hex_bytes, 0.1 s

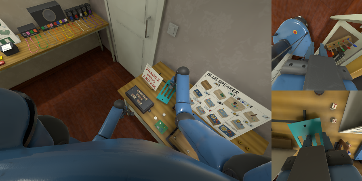R 317 759 470, 6 100 7, 81 -1 -59, 40. L -108 889 281, 0 100 0, 51 0 86, 20. Base. Camera 1586, 0 86 51, 100 0 0

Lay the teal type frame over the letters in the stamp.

6D581F752813807728A28800800800800800800C90800800800
